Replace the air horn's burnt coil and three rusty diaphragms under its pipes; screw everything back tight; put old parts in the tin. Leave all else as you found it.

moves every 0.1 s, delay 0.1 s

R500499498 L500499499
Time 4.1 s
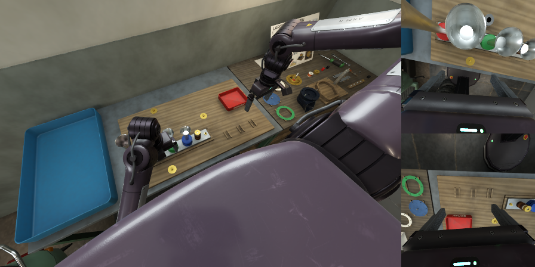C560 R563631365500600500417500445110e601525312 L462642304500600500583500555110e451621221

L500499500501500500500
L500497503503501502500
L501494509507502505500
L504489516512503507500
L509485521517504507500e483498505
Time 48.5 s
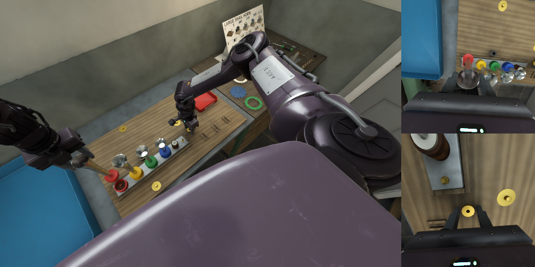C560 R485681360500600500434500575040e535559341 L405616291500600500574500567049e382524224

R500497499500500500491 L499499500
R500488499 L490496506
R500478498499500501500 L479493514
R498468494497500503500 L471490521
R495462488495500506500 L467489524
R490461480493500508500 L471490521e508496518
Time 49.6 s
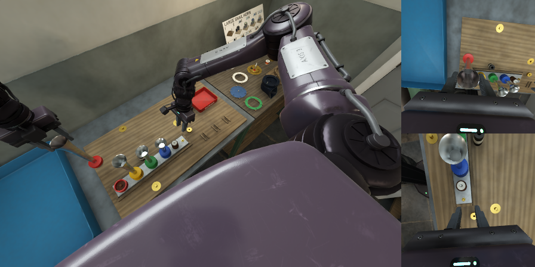C560 R477653347484598486434500575031e551545342 L387611304500600500574500567049e386522232

R482486474494500507500
R485501480495500505500
R491504489497500503500
hold
L501499498
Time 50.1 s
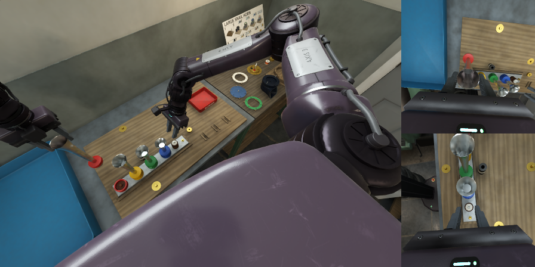C560 R467645333472593475434500575031e553546342 L387611305500600500574500567049e386522232

hold
hold
hold
R500501499
R500504499e495503500 L501498499e502503504
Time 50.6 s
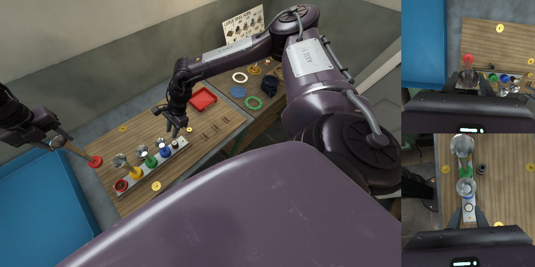C560 R467645333472593475434500575031e554546342 L387611304500600500574500567049e386522232

R501509499e496508500 Le503506503
R501512499e497514500 Le503508502
R501514499e497517500 Le504509502
R501516499e497517500 Le504510503
R501515498e497517500 Le504510503
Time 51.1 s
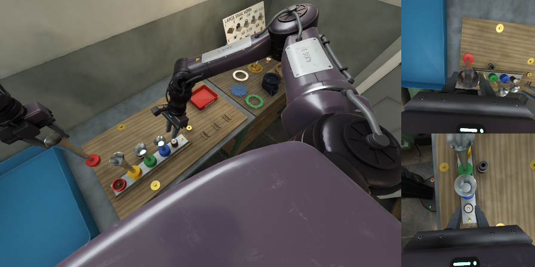C560 R467645333472593475434500575031e553545342 L387605305500600500574500567049e387519231

R501513499e497515500 L501499499e504509503
R501510499e497511500 Le503508504
R501505499e498507501 L501499499
hold
hold
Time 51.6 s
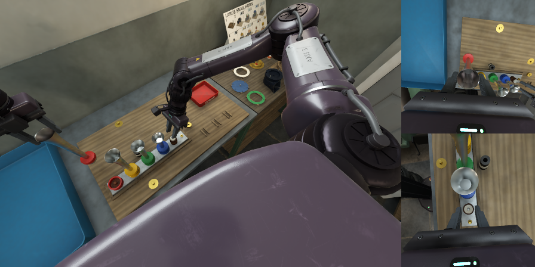C560 R467645333472593475434500575031e553545342 L387598305500600500574500567049e387517231

hold
hold
R499508497
R498515496
R498515497
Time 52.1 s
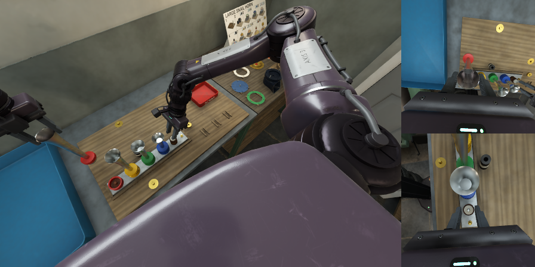C560 R467648332472593475434500575031e553546342 L387598305500600500574500567049e387517231

R499512498
R500510498
R501509499
R501505499
hold
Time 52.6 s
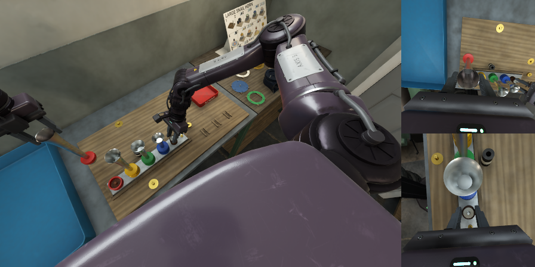C560 R466654332472593475434500575031e550550342 L387598305500600500574500567049e387517231

hold
R500500499500500500469
hold
hold
hold
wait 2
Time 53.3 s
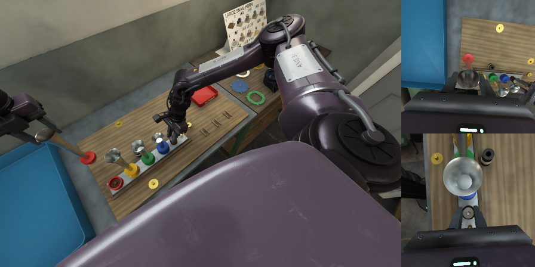C560 R466654332472593475434500575025e550550343 L387598305500600500574500567049e387517231

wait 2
R501490499
R499480500500498500500
R491474505500493500500
R481475510500487500500
R468487514500483500500
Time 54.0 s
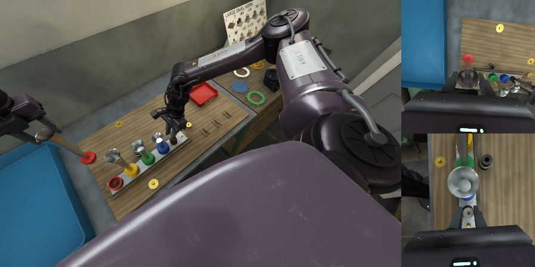C560 R464647333473593474430500572025e549547343 L386598305500600500574500567049e387517231

R457500513500482500500
R454510501500482500500
R457513488501482500500
R462510482501484500500
R467504480501486501500
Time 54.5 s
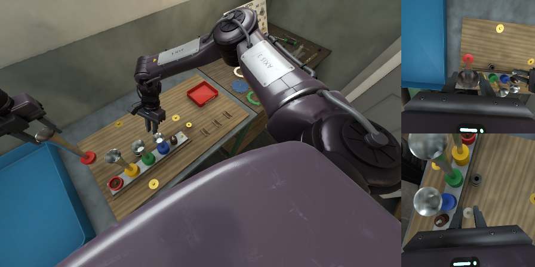C560 R445647336483592466412501547025e519547338 L387599305500600500574500567049e388517231

R473504480501487501500
R479505482500489500500
R487506485500492500500
R494507488500494501500
R499506492500496501500
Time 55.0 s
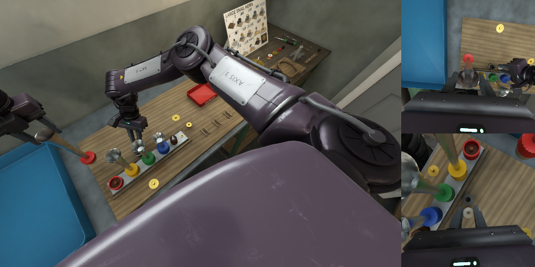C560 R428651326492593463402501522025e499550327 L387599305500600500574500567049e388517231

R501503495
R502501497500499500500
hold
hold
R502500499
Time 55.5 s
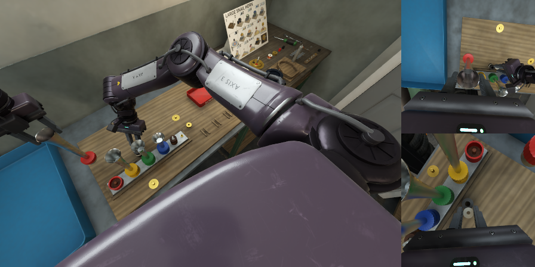C560 R427653324493593463402500518025e497551325 L387599305500600500574500567049e388517231

hold
hold
hold
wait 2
R503498499
hold
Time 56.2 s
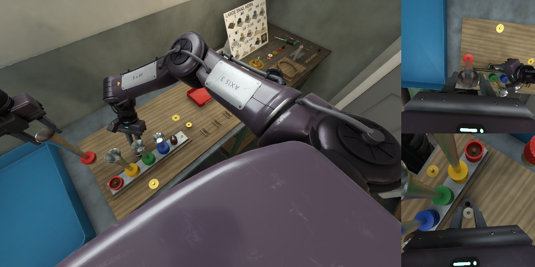C560 R427654323493593463402500518025e497551325 L387599305500600500574500567049e388517231

R503499499
hold
hold
R501504492
R500508486
R500509487
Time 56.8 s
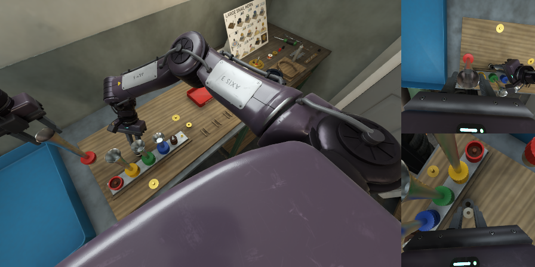C560 R427654323493593463402500518025e497551325 L387599305500600500574500567049e388517231

R501509491
R502508495
R502507498
R502504499
hold
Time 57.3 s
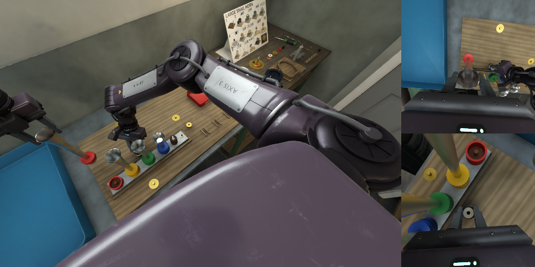C560 R427659318494593463402500518025e496555324 L387599305500600500574500567049e388517231

R502499500
hold
R502499499500500500510
R502499499500500500508
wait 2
R503498500
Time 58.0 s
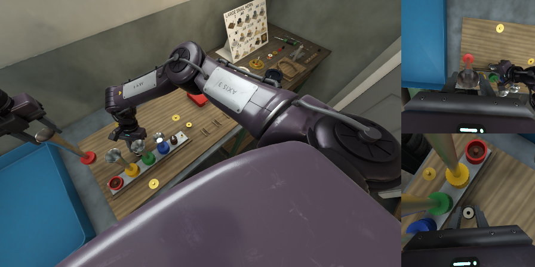C560 R426660318494593463402500518035e496555324 L387599305500600500574500567049e388517231

R504491506
R505483514500501500511
R510481524500506500500
R517483531500511500500
R529486533500515500500
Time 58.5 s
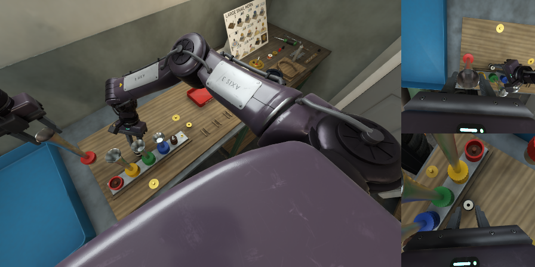C560 R428654325492593463402500522033e499551327 L387599305501600500574500567049e388517231

R539488532500517500500
R545488525500518500500
R547487516500518500500
R548486501500518500500
R547487489500518500500
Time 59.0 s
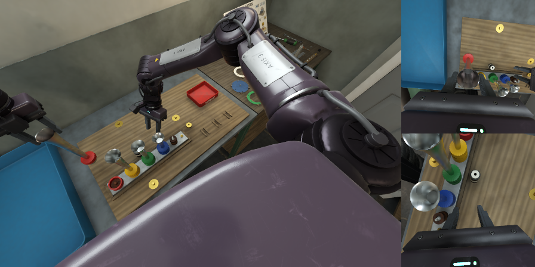C560 R448647340481593468414500552044e526546340 L387599304500600500574500567049e388517230

R540497482500517500500
R531509480500515500500
R518519486499510500500
R505524494499504500500
R500525499
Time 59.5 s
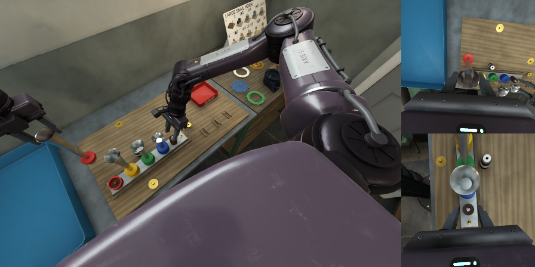C560 R467649333472593475433500574044e552548343 L386598305500600500574500567049e387517231

R500522499
R501513498
hold
hold
R501499499500500500460
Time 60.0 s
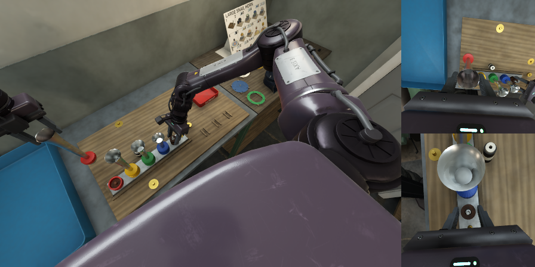C560 R467658332472593475433500575044e550552342 L387599304500600500574500567049e388517231

R500499500500500500460
R500499499500500500460
R501499499500500500463
R501499499
hold
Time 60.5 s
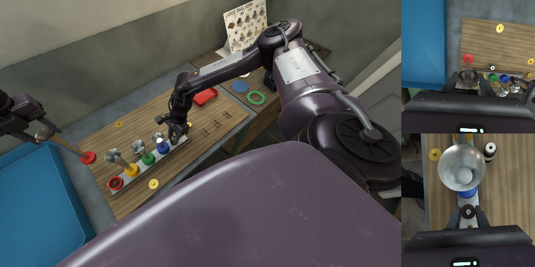C560 R467658332472593475433500575033e550552342 L387599305500600500574500567049e388517231

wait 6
R499499499
hold
hold
R500490499
R500480499
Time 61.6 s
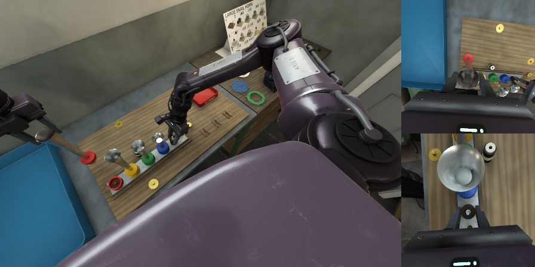C560 R467658333472593475433501575033e549552342 L387598305500600500574500567049e387517231

R500476499
R500477498
R500478499
R501478502500502500500
R505478512500508500500
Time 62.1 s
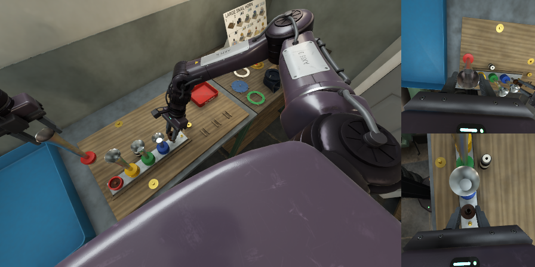C560 R467647333472593475433500575033e553547342 L387598305500600500574500567049e387517231

R509480524500513500500
R512488535500516500500
R514497543500518500500
R515502546500519500500
R515503546501518500500e506501499
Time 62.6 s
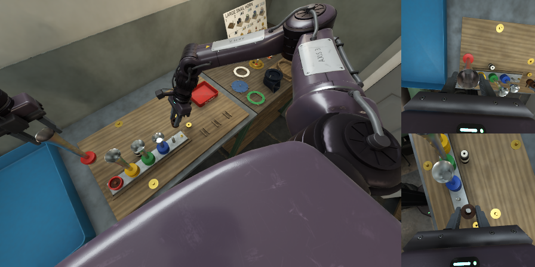C560 R471639348467593482454501589033e561545341 L387598305500600500574500567049e387517231

R515503545501518500500e502501499
R514502545501519500500
R515503545500519500500
R515504545500518500500
R514503545501518500500
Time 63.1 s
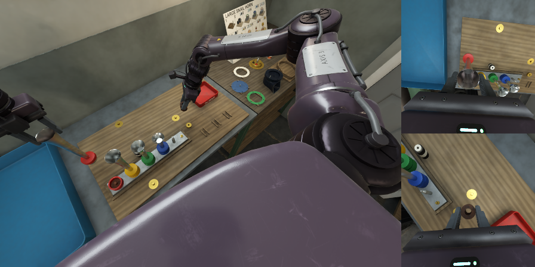C560 R479642374463593495489501599033e564547340 L387599305500600500574500567049e387517231

R514503545501519500500
R515502545501519500500
R515502544501518500500
R515505543500518500500
R513509541500518500500
